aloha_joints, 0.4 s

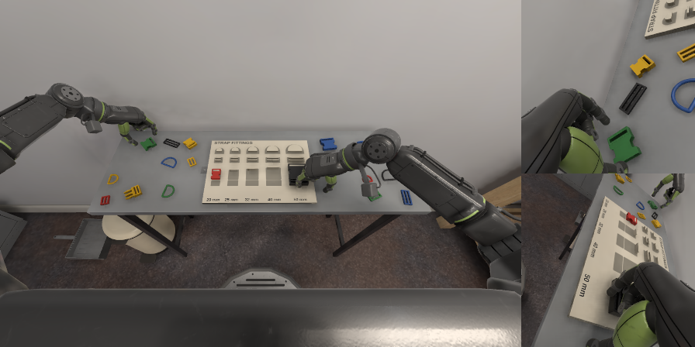R joints 30 49 -43 112 78 -67 -36, 390 -153 27, -1 0 -100, 21 98 0, 42, tips 15 8 124, 15 85 126, 6 44 74, -10 41 66, -21 39 60. L joints 70 54 -82 55 118 -54 -62, 576 394 39, 0 -1 -100, -67 74 -1, 35, tips 15 -12 124, 15 -81 125, 6 -44 74, -10 -40 66, -21 -39 59. Torso joints 414. Base. Head 0 57. Camera 91 1 569, 54 0 -84, 0 -100 0
[1.215, 0.942, -1.424, 0.955, 2.068, -0.945, -1.084, 0.36, 0.015, -0.012, 0.124, 0.015, -0.081, 0.125, 0.006, -0.044, 0.074, -0.010, -0.040, 0.066, -0.021, -0.039, 0.059, 0.530, 0.863, -0.746, 1.949, 1.359, -1.174, -0.635, 0.43, 0.015, 0.008, 0.124, 0.015, 0.085, 0.126, 0.006, 0.044, 0.074, -0.010, 0.041, 0.066, -0.021, 0.039, 0.060, 0.414, 0.000, 0.000, 0.000, -0.001, 1.002]

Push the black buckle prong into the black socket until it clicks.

[1.215, 0.945, -1.424, 0.960, 2.067, -0.944, -1.082, 0.36, 0.014, -0.012, 0.124, 0.015, -0.081, 0.125, 0.006, -0.044, 0.074, -0.010, -0.040, 0.066, -0.021, -0.039, 0.060, 0.618, 0.750, -0.812, 1.874, 1.401, -1.268, -0.780, 0.46, 0.016, 0.007, 0.124, 0.012, 0.089, 0.124, 0.006, 0.044, 0.074, -0.010, 0.041, 0.065, -0.021, 0.039, 0.060, 0.414, 0.000, 0.000, 0.000, 0.000, 1.002]
